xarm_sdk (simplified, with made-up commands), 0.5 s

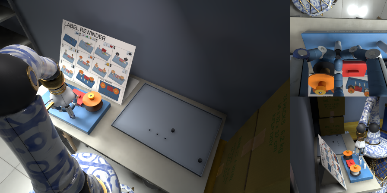R 374 157 88, 1 0 -100, 76 65 1, 10, tips 0 -15 132, 11 6 133, -10 5 132. Camera -12 -192 756, 61 5 -79, 12 -99 4
arm.set_servo_cartesian([373.8, 157.5, 88.1, 179.7, 0.3, 130.4])
arm.set_gripper_position(61)
arm.move_thumb(0.0, -15.2, 131.8)
arm.move_index(10.9, 5.9, 132.7)
arm.move_middle(-10.5, 5.4, 132.2)

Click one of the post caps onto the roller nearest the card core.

arm.set_servo_cartesian([374.1, 157.5, 87.7, 179.7, 0.2, 130.4])
arm.set_gripper_position(125)
arm.move_thumb(0.0, -19.1, 131.9)
arm.move_index(16.7, 8.8, 132.6)
arm.move_middle(-16.3, 9.2, 132.1)
